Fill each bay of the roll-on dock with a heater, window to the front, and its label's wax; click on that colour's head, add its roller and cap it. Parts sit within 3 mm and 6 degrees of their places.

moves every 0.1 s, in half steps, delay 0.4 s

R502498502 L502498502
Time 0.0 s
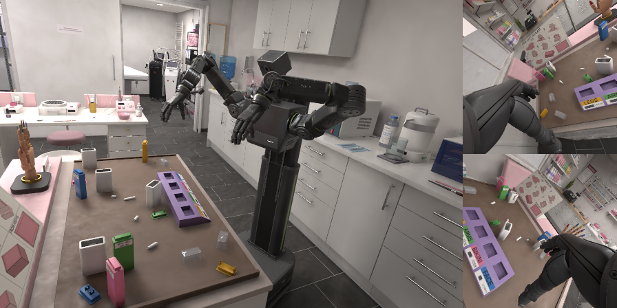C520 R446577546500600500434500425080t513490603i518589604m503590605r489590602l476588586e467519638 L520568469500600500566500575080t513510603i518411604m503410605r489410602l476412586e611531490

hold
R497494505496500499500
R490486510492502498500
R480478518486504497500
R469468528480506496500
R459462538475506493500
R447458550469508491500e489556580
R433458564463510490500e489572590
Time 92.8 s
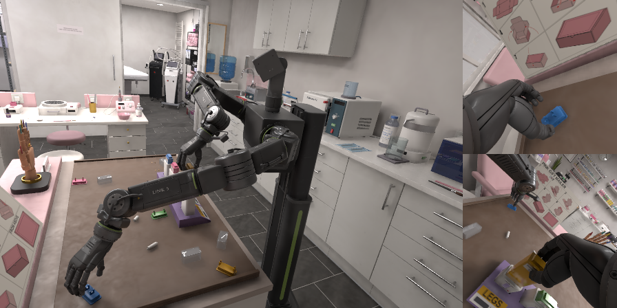C520 R477601466500600500413500451018t513524604i517555605m503554605r489554602l477552592e473538548 L430639376500600500555500584046t513490604i518431606m503431605r489431602l477429592e514571410

hold
R501502504
R501510504 L504508503
R501520504e489528496 L504520503
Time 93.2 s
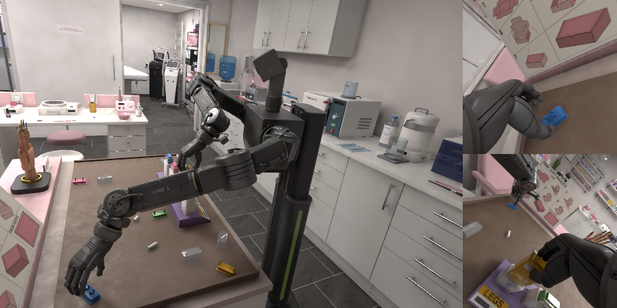C520 R477602466501600500413500451018t513524604i517555605m503554605r489554602l477552592e473539548 L430639376500600500555500584046t513490604i518431606m503431605r489431602l477429592e514571410

R502536502e481546494 L504534503
R502548502e481550492 L502542502t500497500i500503500m500503500r500503500l500503500
R502558502e480560490 L502538502t500491500i500508500m500509500r500509500l500509500
R502560502e482562490 L502528502t500488500i500512500m500512500r500512500l500512500
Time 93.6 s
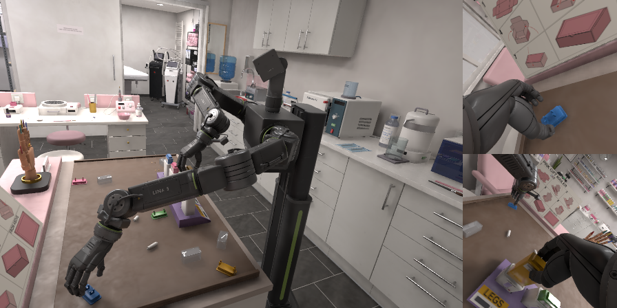C520 R477604466500600500413500451017t513524604i517555605m503554605r489554602l477552592e473540548 L430640376500600500555500584046t513490604i518431606m503431605r489431602l477429592e514572411

R502560502e484560490 Lt500489500i500513500m500512500r500512500l500512500
R504556503e485558495 Lt500491500i500506500m500506500r500506500l500505500
R504542503e489550494 Lt500497500i500505500m500505500r500505500l500504500
R504530503t499514496i500492498e490544498 L502498502i499503499m500502499r500505500l500504500
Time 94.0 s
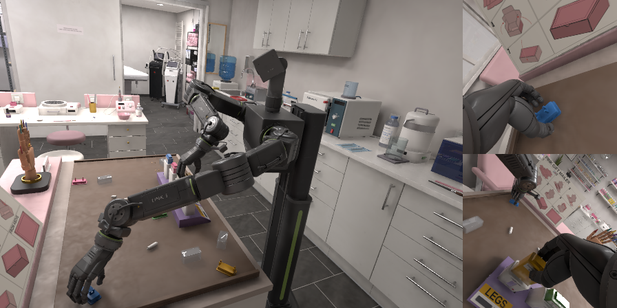C520 R477612466501600500413500451017t513524604i517555605m503554605r489554602l477552592e469549547 L430647376501600500555500584032t513483604i518438606m503438606r489438602l477437592e512575412

R502518502t499505499i500497500m500498500r500499500 Lt501491497i499508497m500504498r500507500l500507500
R502512502t500499500i500501500m500501500r500501500l500501500 Lt502481494i499511497m501505498r500504500l500505500
Rt500499500m500502500r500502500l500502500 Lt502478492i500511496r501504499
Rt500499500i500502500m500502500r500502500l500503500 Lt501478492i500512496m500505498r501504498l500502500
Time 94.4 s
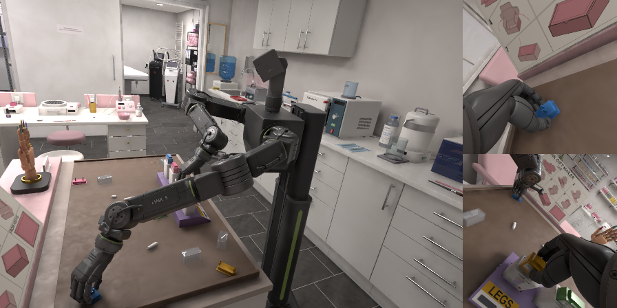C520 R477620466501600500413500451018t513524604i517555605m503554605r489554602l477552592e467557546 L430648376500600500555500584021t513479605i518445606m503445606r489446603l477444592e512575412

Rt500498500i500503500m500503500r500503500l500503500 Li500513496m500506498r501505498
Rt500494500i500506500m500506500r500507500l500507500 Lr500504498
Rt500493500i500506500r500507500l500510500 Lt500479493
Rt500495500i500504500m500504500
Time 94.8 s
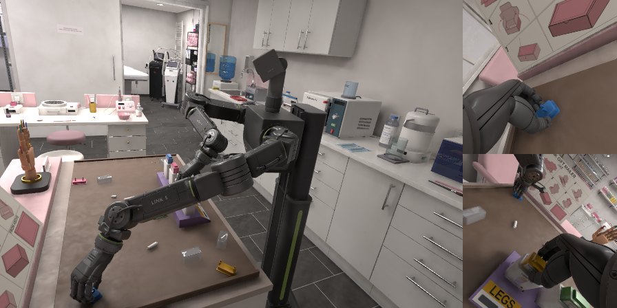C520 R477621466500600500413500451021t513522604i517556605m503556605r489555602l477554592e467559546 L430648376500600500555500584018t514477604i518446605m504446605r489448603l477449592e512575412

hold
Lt500480493r501503499
Rm500501500r501501500 Lt499482494i499512496m500505498
hold
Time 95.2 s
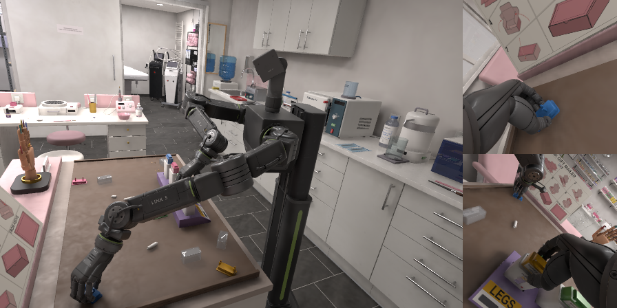C520 R477621466500600500413500451033t512516604i518563605m503562605r489562602l477564592e467559546 L430648376500600500555500584018t514477604i518446606m503446605r489448602l477450592e512575412

R502488502 L503492507t499483495i499511497
R502468502 L505484515
R501444506 L507464536502504500500
R499422512e506444518 L509440565502506500500t499483495m501504499r500502499
R493410533500502500500e513410535 L510420588500510500500t499484495i500509497
R485402562500504500500e515390563 L511410602500510500500t499485495
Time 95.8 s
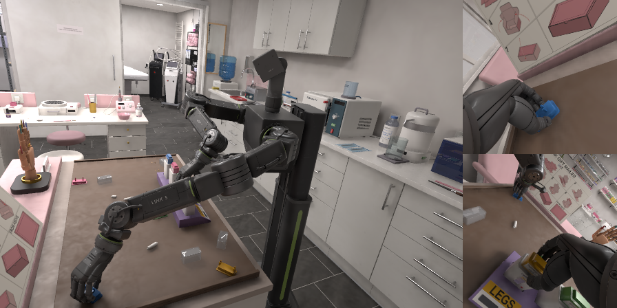C520 R477620466500600500413500451035t512515604i518563605m503563605r490564602l477565592e467558546 L430647377500600500555500584018t513477604i517446606m503446605r489448602l477450592e513575411

R479412588500506500500e519384586 L512408609500512500500t500485496
R474432605500508500500e526388600 L511406611500512500500t500484495m500504499
R472456613500508500500e533398603 L511406613500512500500t501481494i499511497
R469478616500508498500e525430603 L511408611500512500500t501480493m500505498
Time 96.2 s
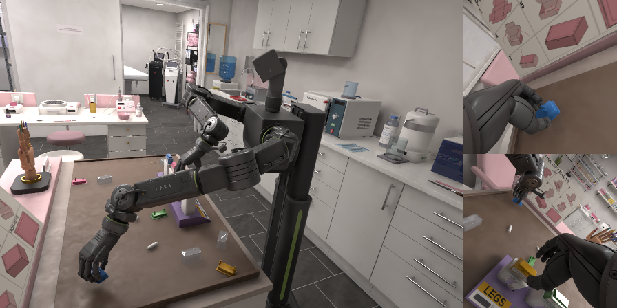C520 R476606470500600500412500452035t512515604i518563605m503563605r490564602l477565592e468546551 L431636389500600500559500581018t512477604i518447606m504446605r489447602l477450592e518568408

R471490617502508498500 L511408611500512500500
R469496618502510498500 L510408608500512498500t500482494i500511496
R469500618502510500500 L509418610500514498500t500484495i500511496m500504498e488458518
R469500618502510500500 L511436611500514498500i500510496e482448525
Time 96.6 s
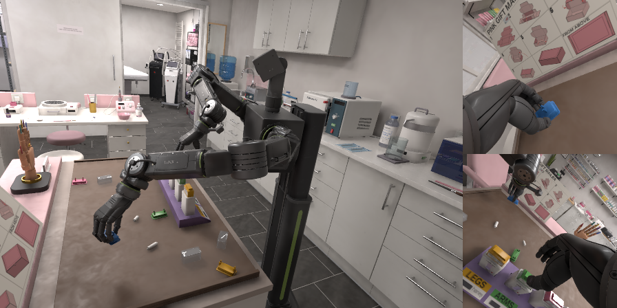C520 R471597488500600499410500456035t512515604i518563605m503563605r490564602l477565592e473529568 L433621407499600499564501577018t513477604i518447606m504446605r489447602l477450592e521560408

R471500619502508500500 L511456613500512500500t500485496i499509497m500504499e477448530
R471500617502508500500 L511476611500512500500t501482495i499510497e472450535
R471502617500508500500 L511490611500512500500t501479493i499512496m500505498e467456538
R469502616500508500500 L512498609500512498500e465460542
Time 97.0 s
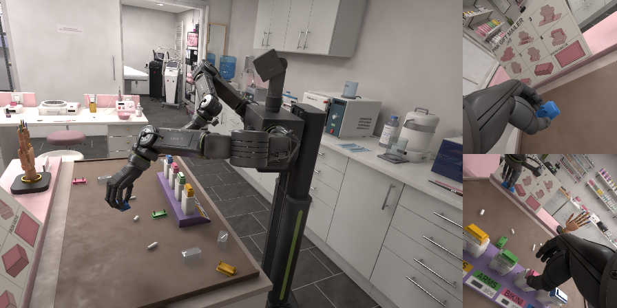C520 R466597507500600499408500461035t512515604i518563605m503563605r490564602l477565592e473528587 L434607425499600499569501572018t512477604i518447606m503446605r489447602l477450592e520553410

R471500617502508500500 L512498609500512498500t501481494i500512496m500505498e463456547
R472500615502508500500 L512498609502512500500t501482494e461460551
R472500615502508500500 L512498609502512500500e460466553
R472498615502508500500 L512500609502512500500e459464559
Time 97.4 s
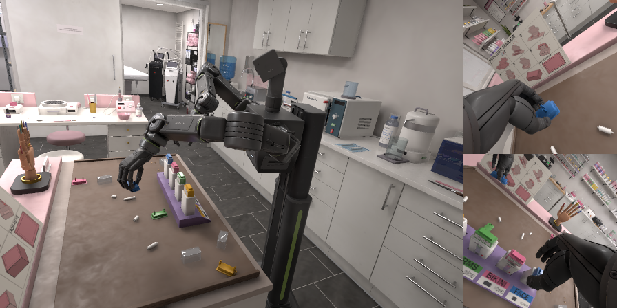C520 R461597524500600499407500464035t512515604i518563605m503563605r490564602l477565592e476530603 L436605441499600499574501568018t513477604i517446606m503446605r489447602l477450592e517547414

R472500615502510500500 L512500607500512500500t500483495i499511497e460464565
R472498613502510500500 L510498606500512500500e461466567
R472500613500508500500 L512498607500512500500m500504499e462468572
R472498613500508500500 L512498607500512500500t500484495i500510497e465466578
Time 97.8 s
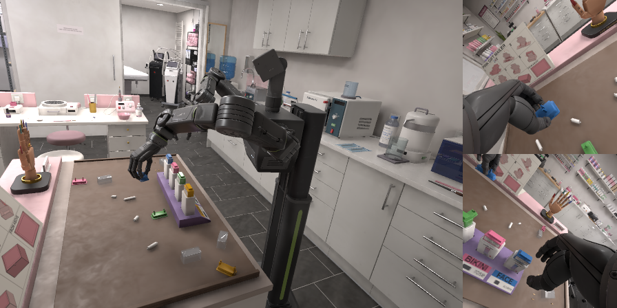C520 R456597543500600499405500468035t512515604i518563605m503563605r490564602l477565592e483537623 L437605459499600499578501563018t513477604i518446606m503446605r489447602l477450592e511540422

R470500612502508500500 L512498607500512500500t500486496e467472579
R470500612502508500500 L510498606500512500500t500487496i500509497m501503499e467482577
R473500609502508500500 L511500604502512500500t500488497i500508497r500502499e468492573
R474498603502508500500 L511500604502512500500t500489497e469496571
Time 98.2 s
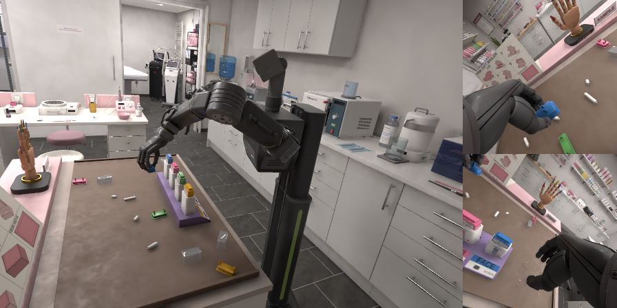C520 R450597564500600499404500474035t512515604i518563605m503563605r490564602l477565592e498552643 L439605479499600499583501556018t513477604i517446606m503446605r489447602l477450592e503533437

R480498584502508500500 L513500605502512500500t500485496i500509497m500503499e470500573
R488498557 L513500605500512500500t501481494i499510497m500504499e472502574
R494498529 L513502605500512500500t501478492i499511496m500505498e474506576
L513506605502514500500i499512496r501503499e475508579
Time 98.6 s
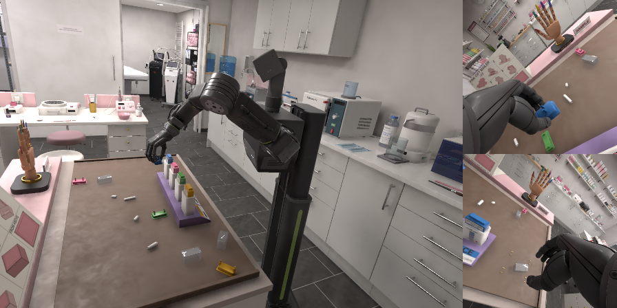C520 R445597583500600499402500478035t512515604i518563605m503563605r490564602l477565592e509566651 L440605497499600499586502551018t512478604i518447605m504446605r489447602l477450592e497530450

L511514604502512500500t501480493e473518578
L511526604502512500500t501480493m500506498e463544570
L511530594500512502500e456566554
L510528578e459572538
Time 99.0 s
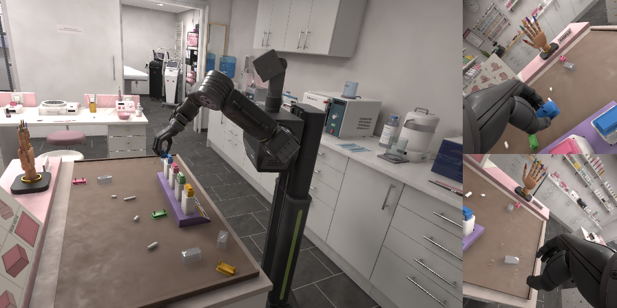C520 R443597591501600500402500480035t512515604i518563605m503563605r490564602l477565592e513570652 L442605513499600499589502545018t513477604i518446605m503446606r489447602l477450592e494530459

L507518553502506502500t501482494i500512496m500505498r500503499e472554525
L507510526t501483495i500511497r500502499
L504504509502502500500t500484495
L504500501i499510497
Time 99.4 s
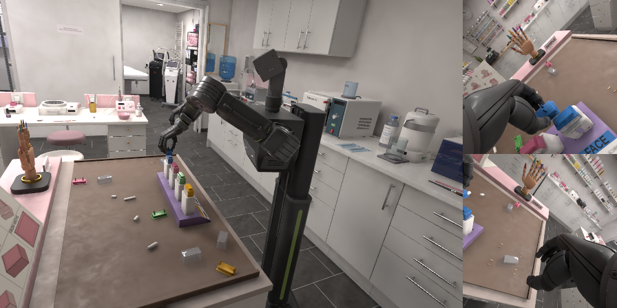C520 R443597591500600500402500480035t512515604i518563605m503563605r490564602l477565592e513570652 L443609532499600499592502538018t513477604i518446605m503446606r490447602l477450592e487539473

Lt500485496m500504499
Lt500486496i499509497r500501500
Lt500487496
Li500508498m500503499
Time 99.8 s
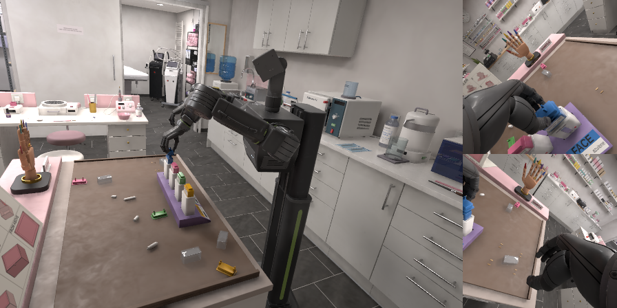C520 R443597591500600500402500480035t512515604i518563605m503563605r490564602l477565592e513570652 L444611535498600499593502537018t513477604i518446606m503446605r489446602l477450592e485542474

R503498496 L503498496r500502499
R504498493 L502498492t501483495i500510497m501504498
Lm501505498
L501500494
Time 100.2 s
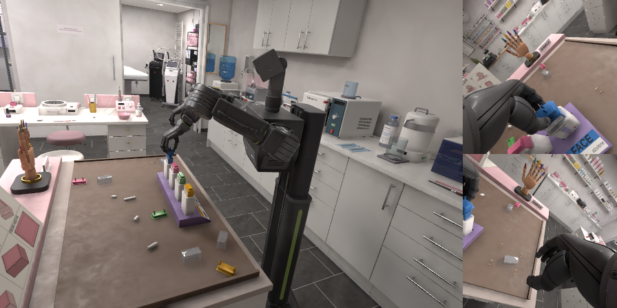C520 R443597591500600500402500480035t512515604i518563605m503563605r490564602l477565592e513570652 L444611535498600500593502537018t512477604i518446606m503446606r489446602l477450592e485542474

Lm500505498
Lt501482494i499511496
hold
Lt501481494
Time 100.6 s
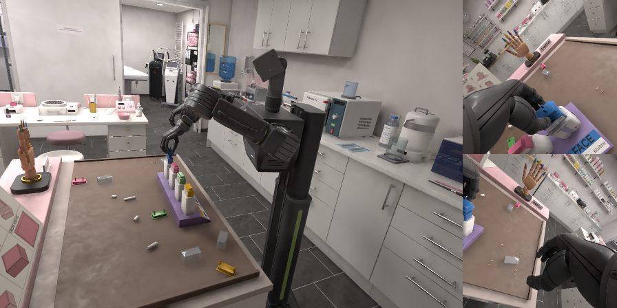C520 R443597590500600500402500480035t512515604i518563605m503563605r490564602l477565592e512569652 L444611535498600500593502537018t513477604i519446606m504446606r489446602l477450592e485542474

L502500498500496502500t502480493
L502502498502490502500t502479493i498512496m500506498
L502506498502490502500
L502510498502492502500
L502512498
L503514496t501481494
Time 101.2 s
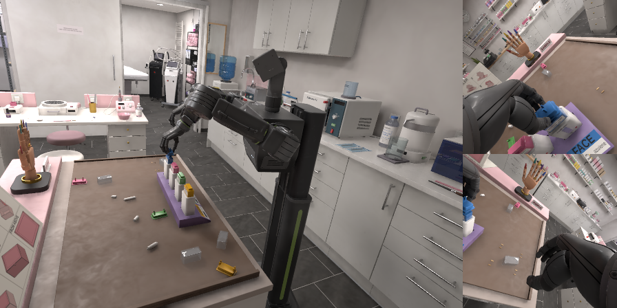C520 R443597590500600500402500480035t512515604i518563605m503563605r490564602l477565592e512569652 L444611535498600499592502538018t513477604i519446606m503446605r489446602l477450592e485542474

L505514497
L504514499t501483494i500512496m500505498
L502512498t501483495i500511497
L502514498t501484495
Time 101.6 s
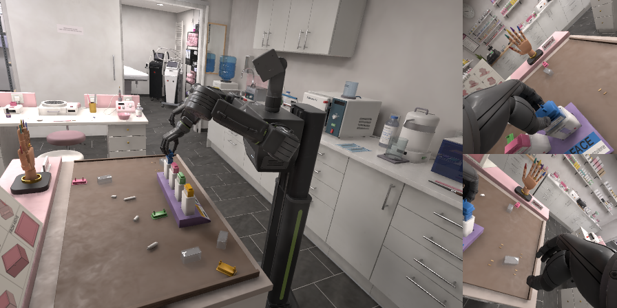C520 R443597590500600500402500480035t512515604i518563605m503563605r490564602l477565592e512569652 L443613535497600500591503542018t513477604i517446606m503446606r489446602l477450592e484544475

L502516498t501483495
L504520499
L504524499t501482494i500512496
L502526498t502480493m501507498
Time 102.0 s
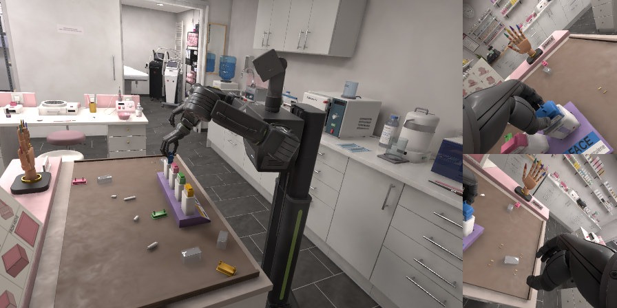C520 R443597590500600500402500480035t512515604i518563605m503563605r490564602l477565592e512569652 L443615535496600500591503542018t513477604i518446606m503446605r489446602l477450592e484545475

Lt502479493i499513496
L504520499
L504514499
L504510499
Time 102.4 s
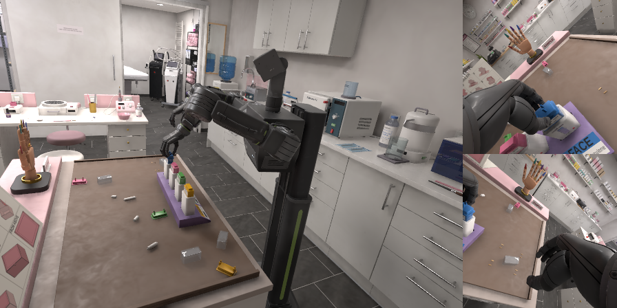C520 R443597590500600500402500480035t512515604i518563605m503563605r490564602l477565592e512569652 L443616535496600500591504542018t513477604i518447605m503446605r489446602l477450592e484545475

L504506499
L504502499
L504500499
hold
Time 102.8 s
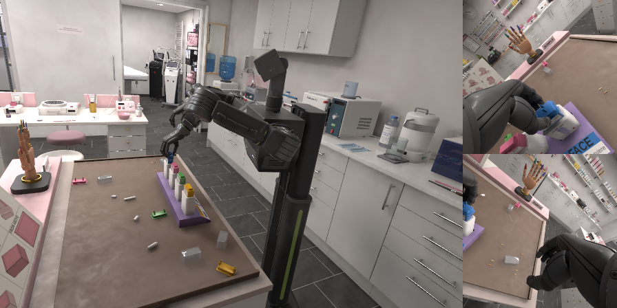C520 R443597590500600500402500480035t512515604i518563605m503563605r490564602l477565592e512569652 L443615535496600500591504542018t513477604i518447605m503446605r489446602l477450592e484545475

hold
L502500498t501485495i500510497m500505498
L502498498t500495499i500503499m500502499r500501500
Lt500501500i500499500m500499500r500499500l500499500
Lt500501500m500498500r500498500l500498500
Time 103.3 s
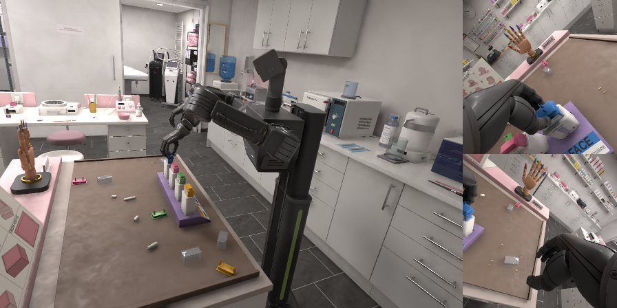C520 R443597590500600500402500480035t512515604i518563605m503563605r490564602l477565592e512569652 L443615535497600500591503542018t513477604i518446606m503446605r489446602l477450592e484545475

Lt500501500i500498500m500497500r500498500l500497500
L502494498t500502500i500498500m500497500r500497500l500497500
L504474499t500506500i500493500m500494500r500494500l500493500e508480502
L502450498t500507500i500492500m500494500r500493500l500490500e516464501
L504434499t500504500i500494499l500489500e520454500
L502432498e523454499
L502450498
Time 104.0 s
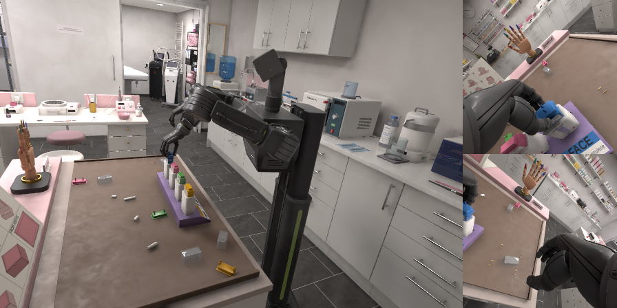C520 R443597590500600500402500480035t512515604i518563605m503563605r490564602l477565592e512569652 L443615535497600500591503542024t513480604i517443606m503442605r489443602l477447592e484544475

hold
Li500501500
hold
hold
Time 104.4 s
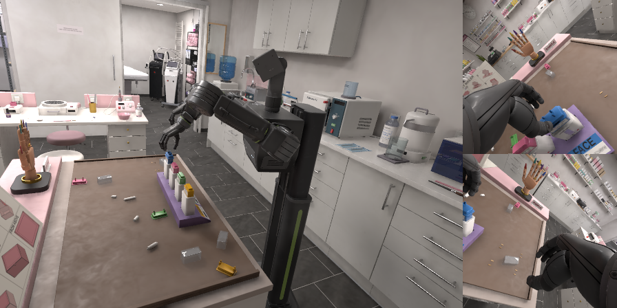C520 R443597590500600500402500480035t512515604i518563605m503563605r490564602l477565592e512569652 L444606535497600500591503542035t512485604i517437605m503437605r489437602l477436592e487538475

hold
B499503500
B497512500
B493525500
B490539500
